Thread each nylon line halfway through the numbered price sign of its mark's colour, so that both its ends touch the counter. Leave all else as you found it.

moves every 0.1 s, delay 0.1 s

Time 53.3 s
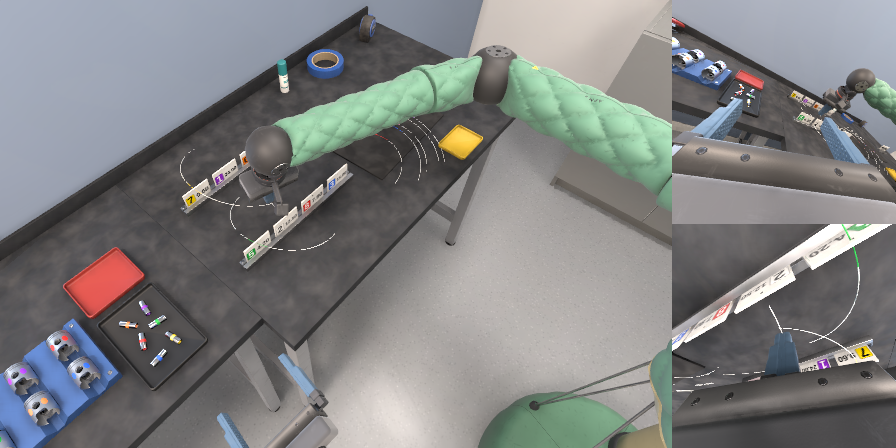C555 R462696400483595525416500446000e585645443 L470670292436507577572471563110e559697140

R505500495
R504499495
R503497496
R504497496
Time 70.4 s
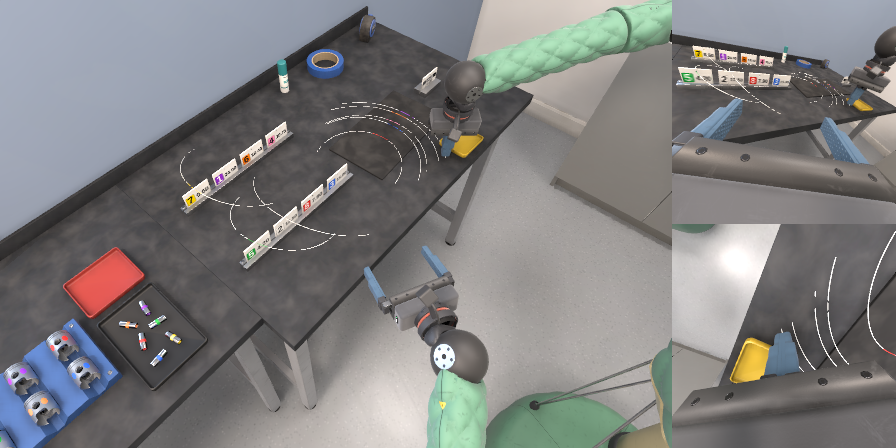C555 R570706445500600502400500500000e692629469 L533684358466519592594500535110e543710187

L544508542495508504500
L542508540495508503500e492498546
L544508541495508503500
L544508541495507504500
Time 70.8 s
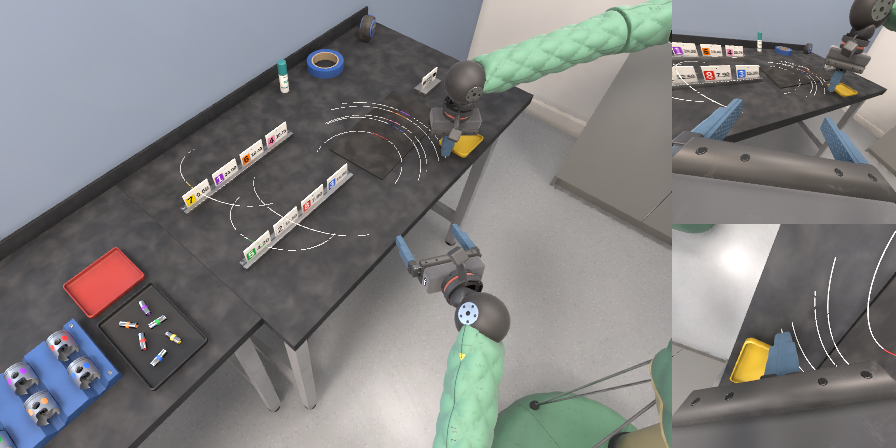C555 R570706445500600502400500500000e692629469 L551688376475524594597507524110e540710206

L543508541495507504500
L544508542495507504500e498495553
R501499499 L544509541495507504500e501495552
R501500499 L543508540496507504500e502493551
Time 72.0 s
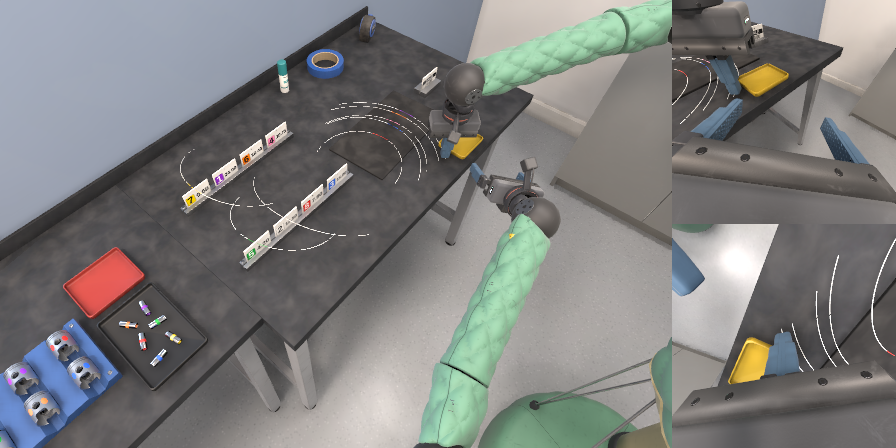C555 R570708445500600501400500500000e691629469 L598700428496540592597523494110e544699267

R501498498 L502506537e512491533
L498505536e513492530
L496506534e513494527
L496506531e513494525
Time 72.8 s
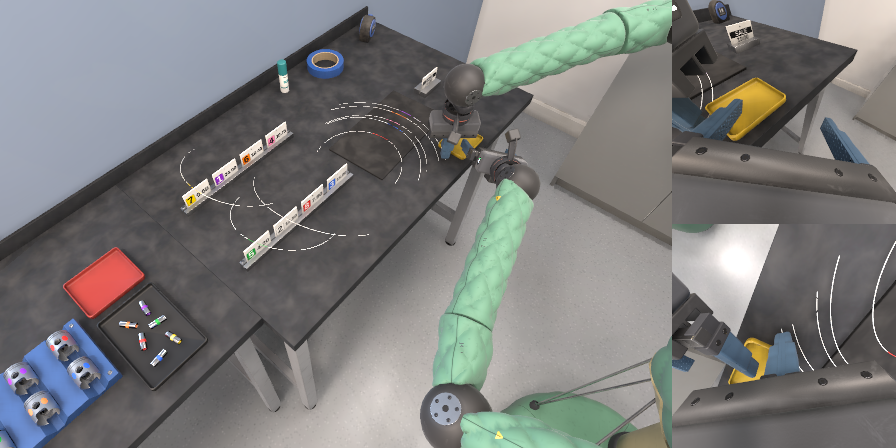C555 R570708445500600502400500500000e691629469 L596707451497541591597523493110e551695284

L501504499e497490504
L501503498e497490505
Le498492504
hold
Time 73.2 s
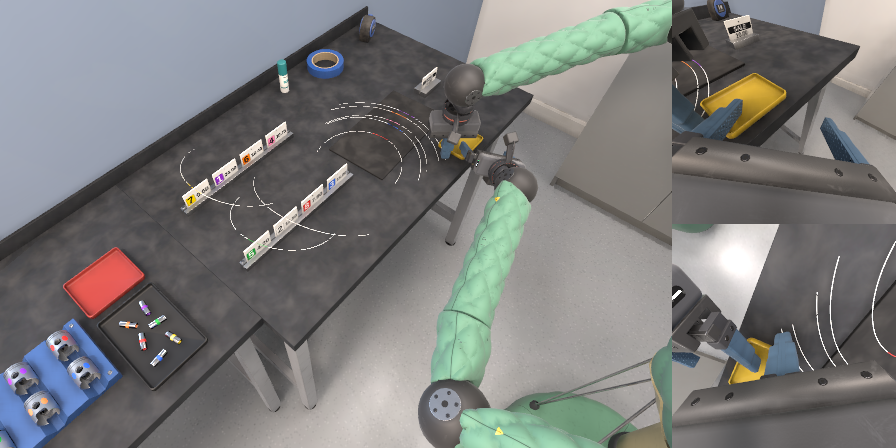C555 R570708445500600502400500500000e691629469 L596709451497541591597523493110e550691284

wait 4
L501497499
L501497498
hold
hold
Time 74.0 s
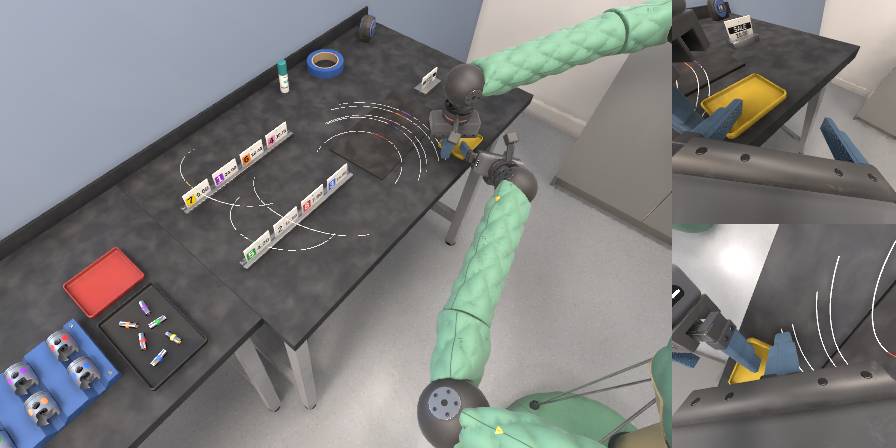C555 R570708445500600502400500500000e691629469 L596709451497541591597523493110e549691284

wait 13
L501499499
L501500499
L501501499
L501501499
hold
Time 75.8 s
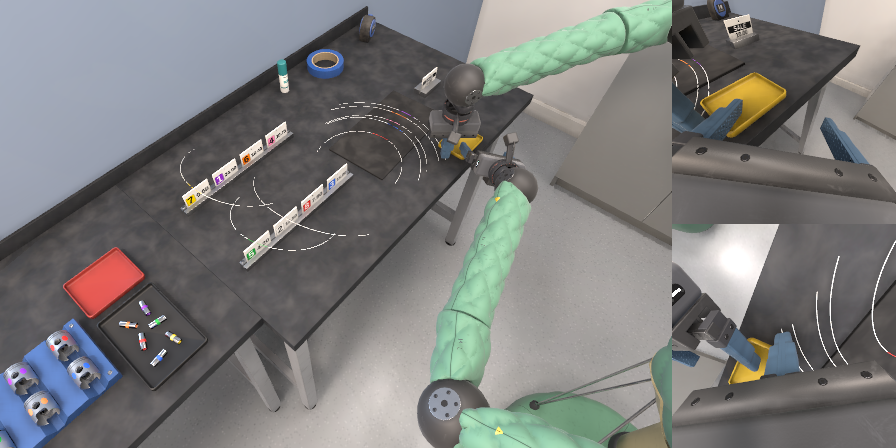C555 R570708445500600502400500500000e691629469 L596709451497541591597523493110e550691284

L501500499
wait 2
L501500499
L501501499500501500500
R501496499
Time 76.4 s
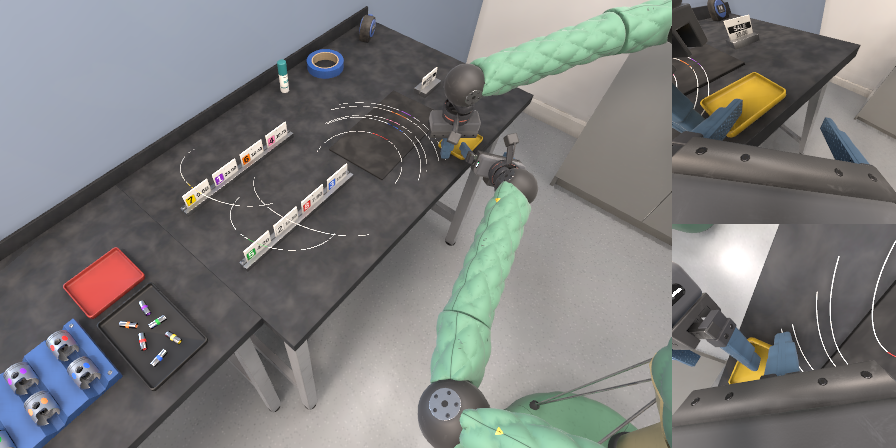C555 R570708445500600502400500500000e691629469 L597710451497540592597524493110e550691284

R500495500
R500495500 L501501499
R500495500
R501495500 L501502499
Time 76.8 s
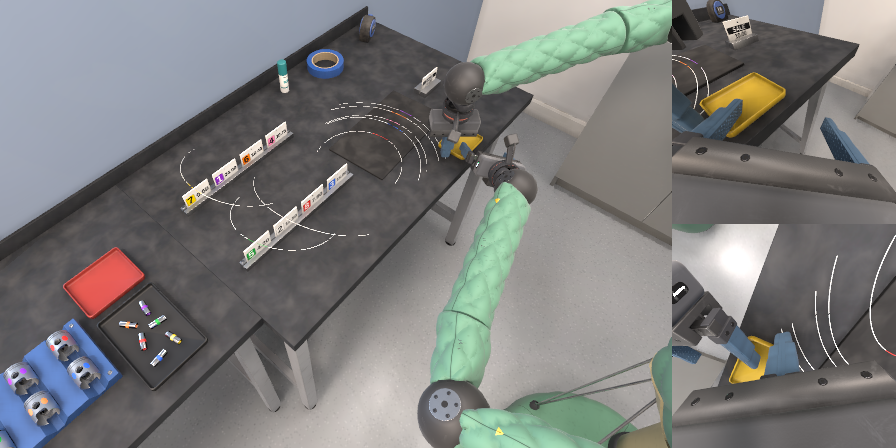C555 R570707445500600501400500500000e691629469 L597710451497540592597525493110e550691284

hold
hold
L501501499
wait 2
R500499499
R500500499
R501502498
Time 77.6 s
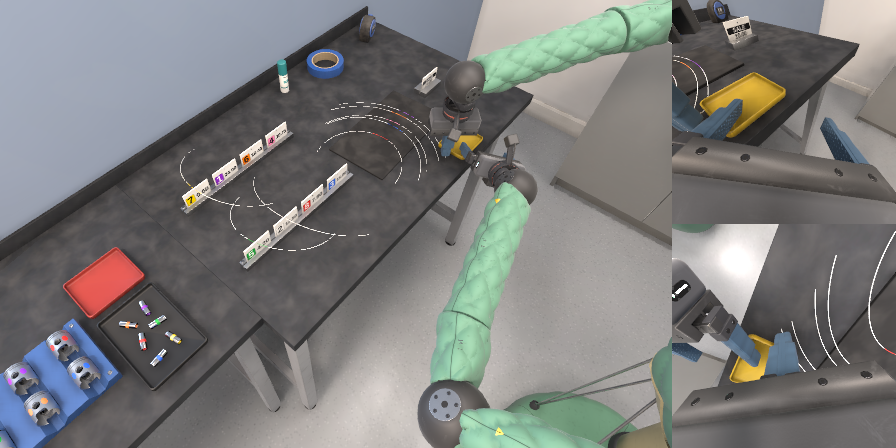C555 R570706445500600501400500500000e691629469 L597710451497540592597525493110e550692284

R501503498
R501503498
R501502498
R500501498
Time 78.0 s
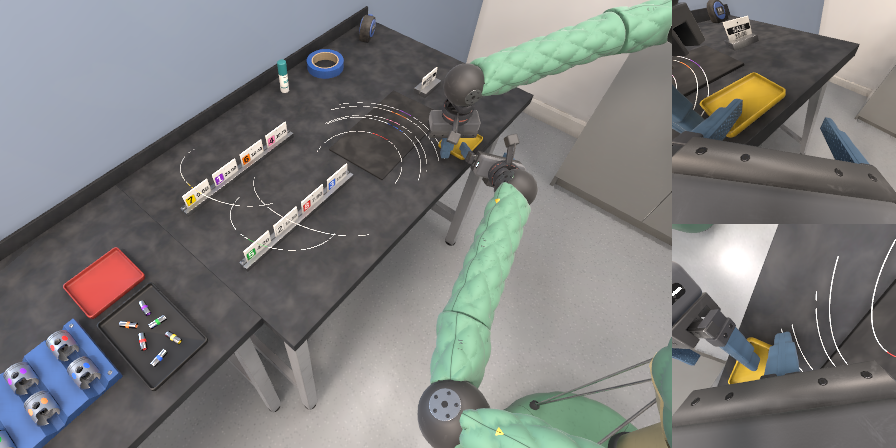C555 R570708445500600501400500500000e691629469 L597710451497540592597525493110e550692284

R499499498
R499498497
hold
R500498496
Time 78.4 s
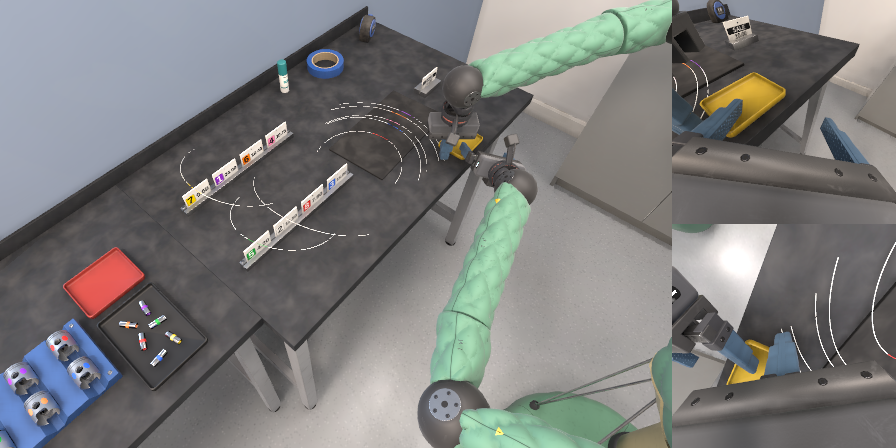C555 R569709444500600502400500500000e690629470 L597710451497540592597525493110e550692284

R499498497
R499498497
hold
hold
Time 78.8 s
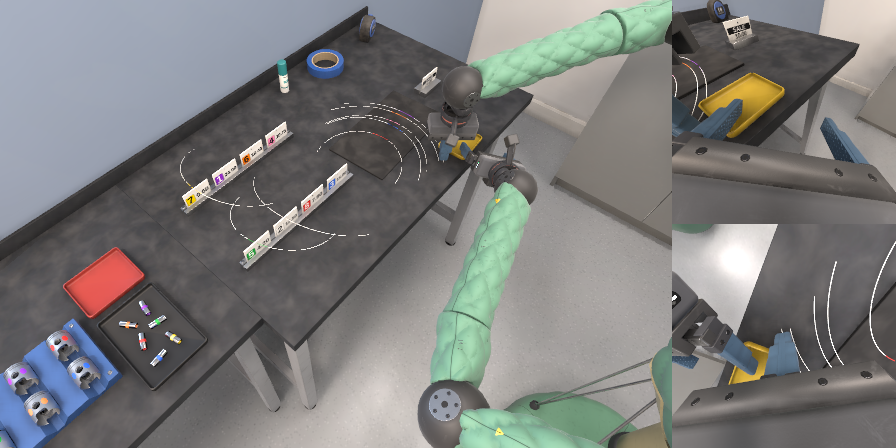C555 R569709444500600502400500500000e690629470 L597710451497540592597525493110e550692284

hold
L501502500
L501505500
L501506499
L501507499
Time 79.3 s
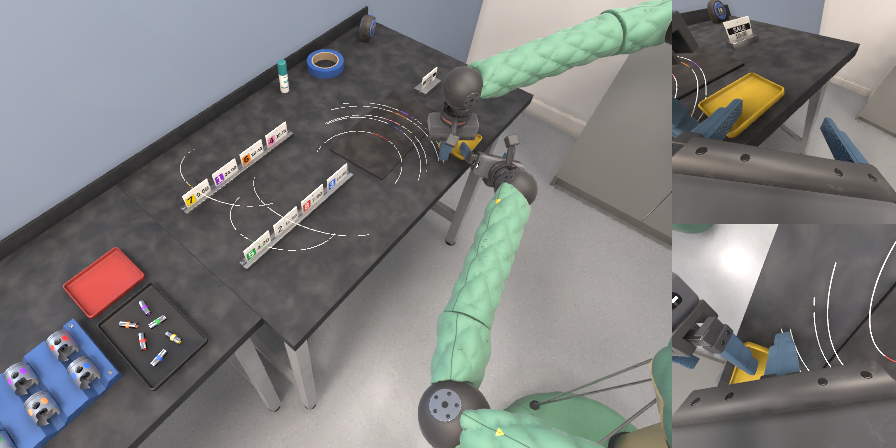C555 R569708444500600502400500500000e690629470 L597710451496539592596526493110e550692284

hold
L501507499
L501508499
hold
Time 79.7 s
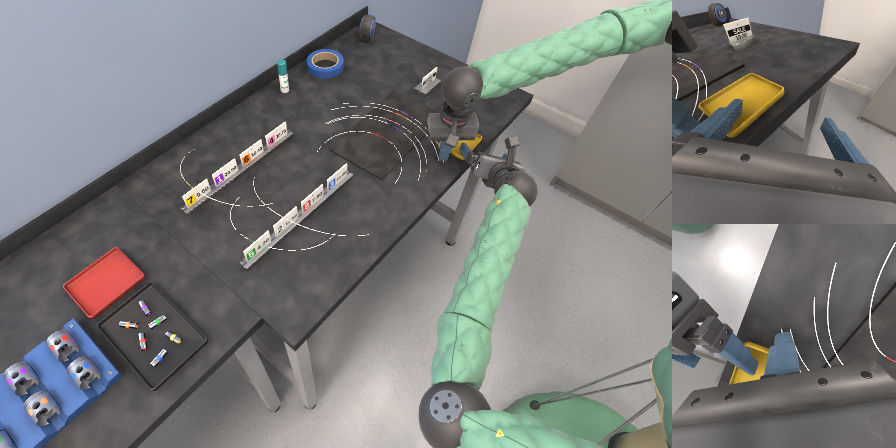C555 R569709444500600502400500500000e690629470 L597710451496538592596527493110e550693284

hold
hold
R500498498 L501508500
hold
R500498497 L501509499
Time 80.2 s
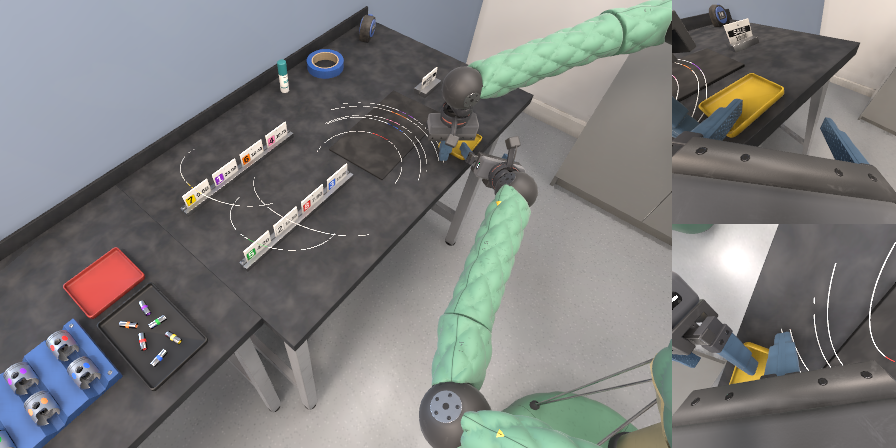C555 R569709443500600502400500500000e689629470 L597710451495538592596528493110e550693284

R500499497
hold
R500498496
R499498496
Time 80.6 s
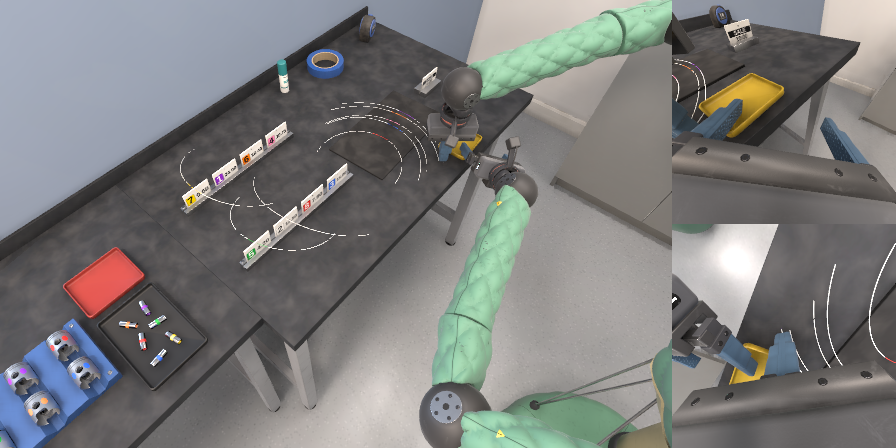C555 R568709443500600502400500500000e689629470 L597710451495538592596528493110e550693284

R499498496
hold
R500498496
hold
hold
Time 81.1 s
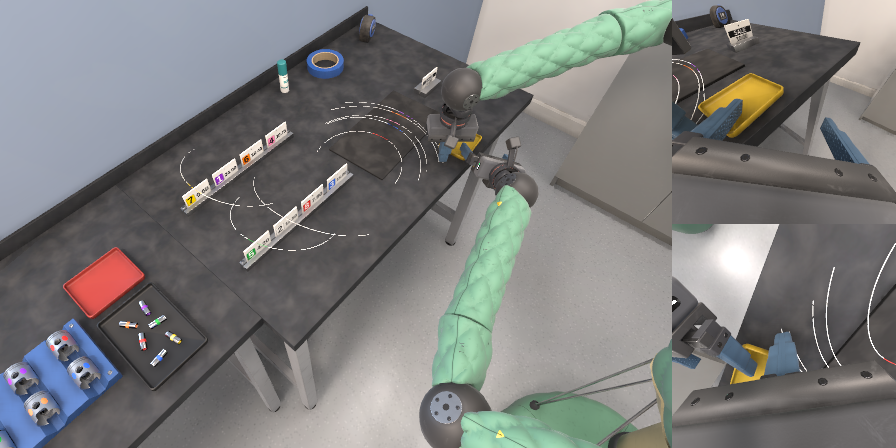C555 R568709442500600502400500500000e689630470 L597710451495538592596528494110e550693284

hold
R499498498500502500500
R498498498500505500500
R497498498499509500500
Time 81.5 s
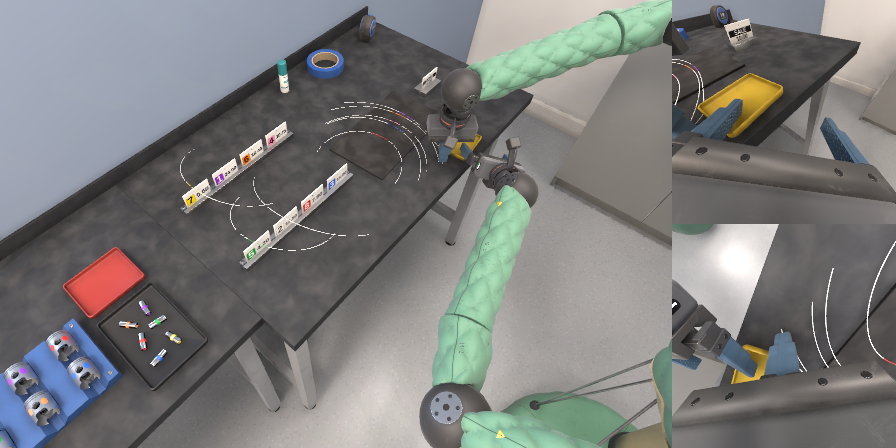C555 R568709442500600502400500503000e688630470 L597710451495538592596528494110e550693284

R496498499499511500500
R495498499500512501500
R495498499500512501500
R496497499500512500500
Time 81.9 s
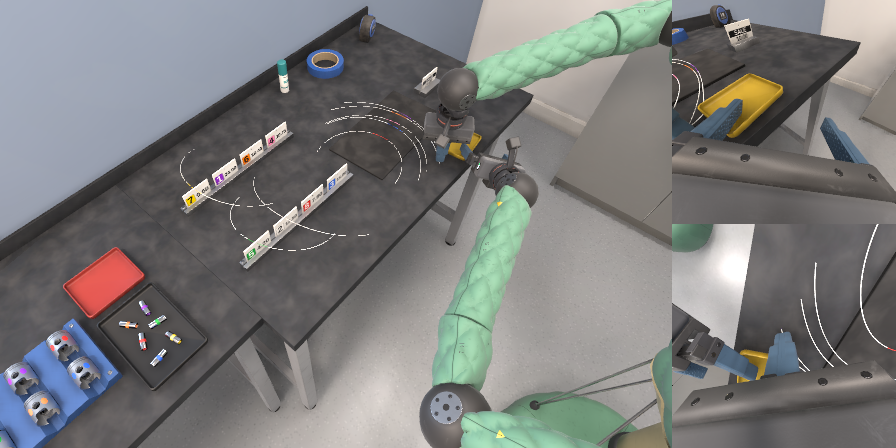C555 R566709443500600502402500519000e686630470 L597710451495538592596528494110e550693284

R496497499499513500500
R495498499499513501500
R495499500500513501500
R495498500500513500500
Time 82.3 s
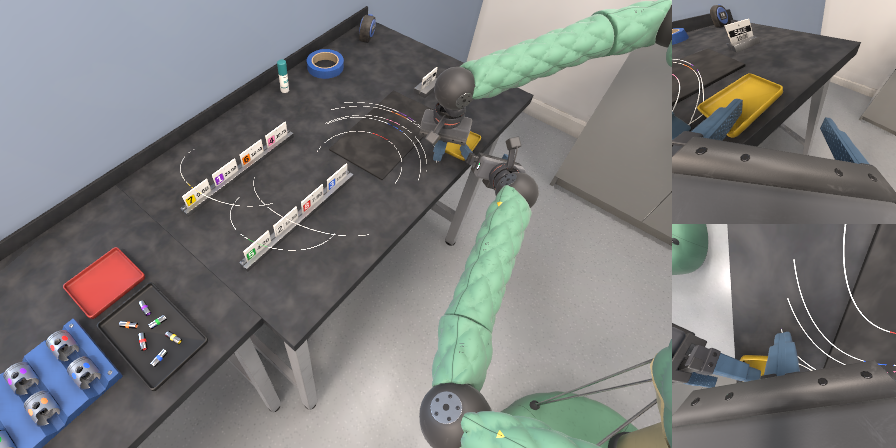C555 R565709443501600502407500536000e685631470 L597710451495538592596528494110e550693284

R495498500500512500500
R496498499499511501500
R497498499499509501500 L501508501
R498498499
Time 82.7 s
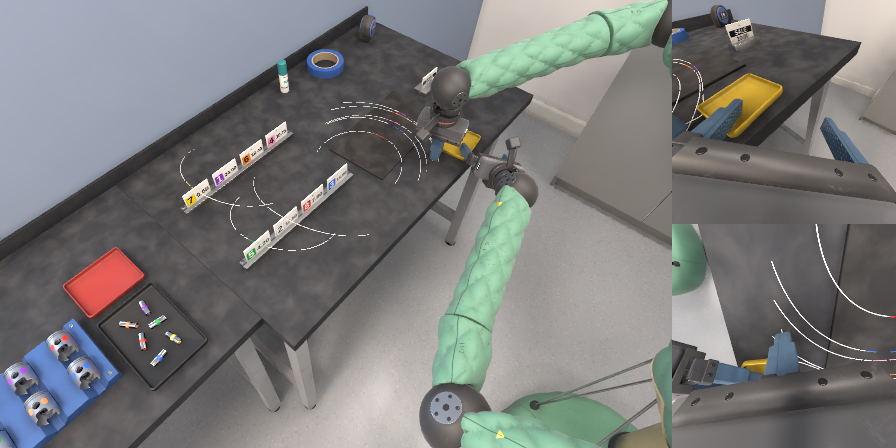C555 R563708444501600502414500550000e683631471 L596710451495538592596528494110e550693284

L501509501
hold
R499498498
hold
L502512500
L502514500
L502515500
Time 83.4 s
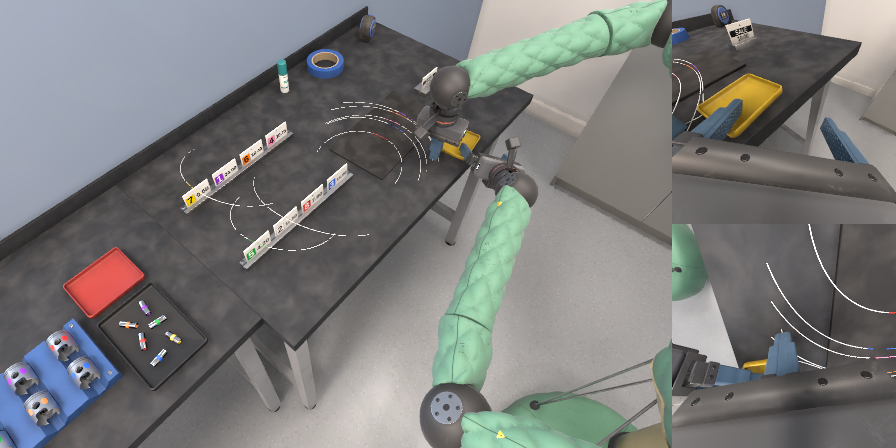C555 R563708444501600502414500551000e683631471 L596710451494537593596529494110e551694284

L502515500
L502516500
hold
L502516501
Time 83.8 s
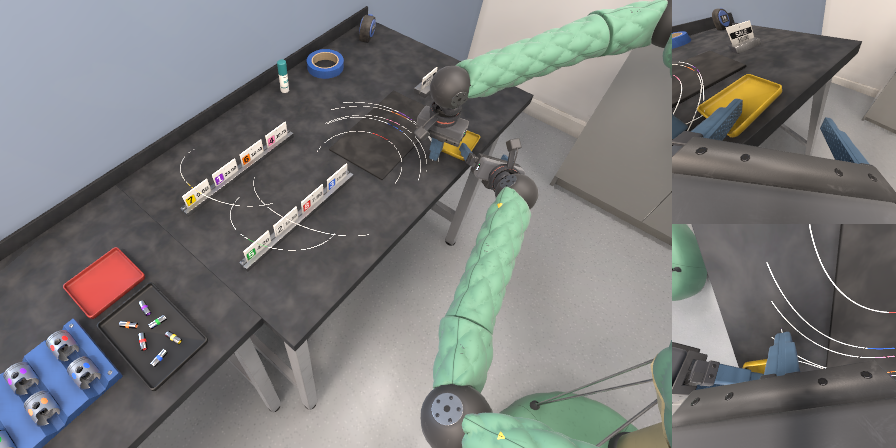C555 R563708444502600502414500551000e683631471 L596711451494536593595530494110e551694283

L502517501
hold
hold
R498498498500501501500
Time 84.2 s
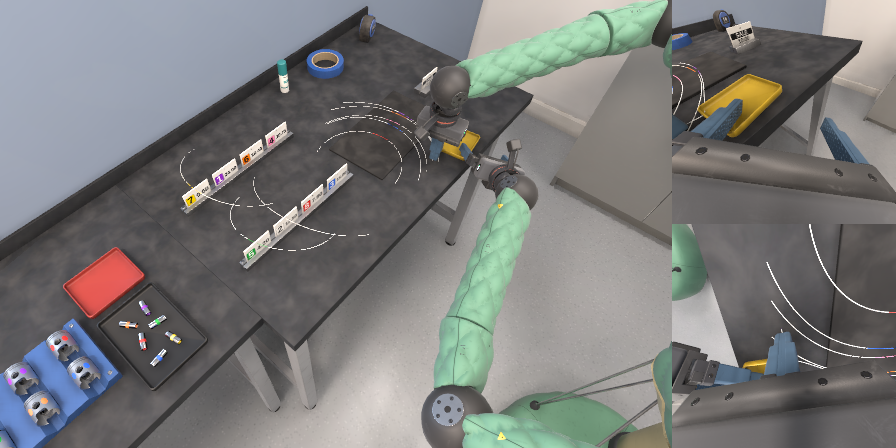C555 R563708444502600502414500551000e683631471 L596711451493536593595531495110e551695283

R498498498500502501500 L502517500
R497498498500503501500
R497498498499503501500
R496498498499504501500
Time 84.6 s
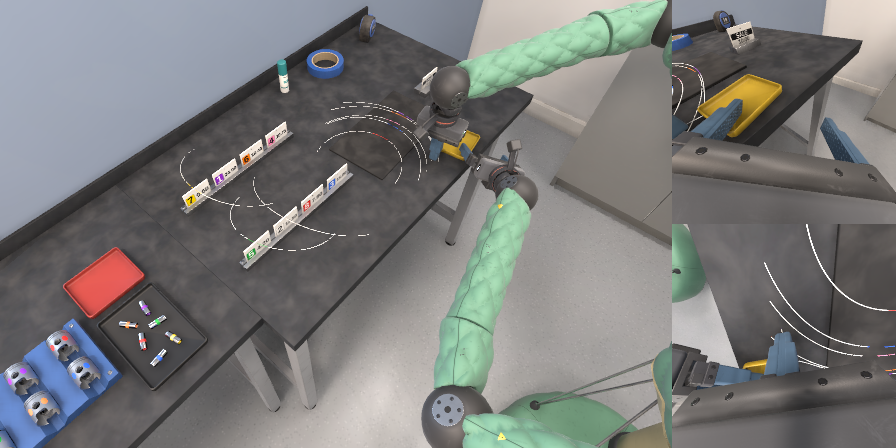C555 R563708444502600502416500554000e683631471 L596711451493536593595531495110e551695283

R496498498499504501500
R496498497499504501500
R496498497500503501500
R496498497500503501500
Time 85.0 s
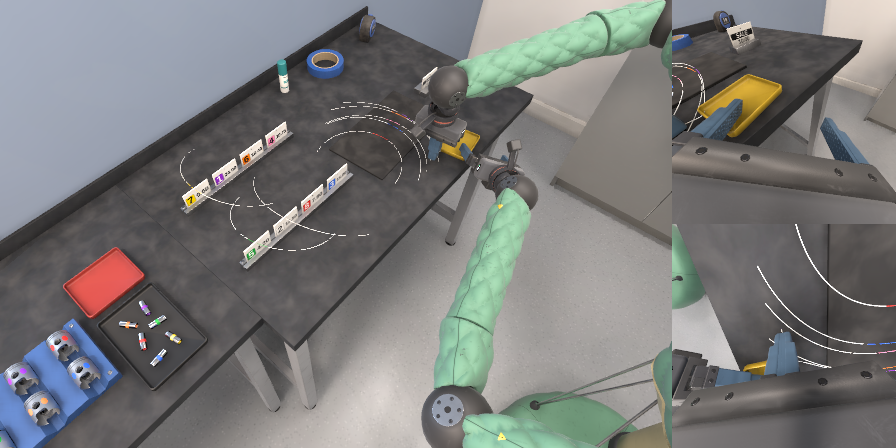C555 R562709444502600502419500559000e682631471 L596711451493536593595531495110e551695283

R496498497499503501500
R496498497499503501500
R496498497499503501500 L503517501
hold
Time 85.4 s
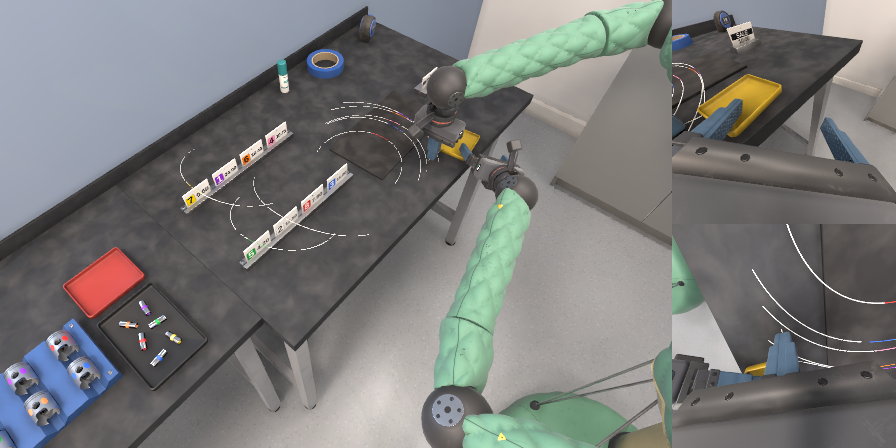C555 R562709444502600502422501562000e681632471 L596711451493536593595531495110e551695283

hold
hold
hold
hold
hold
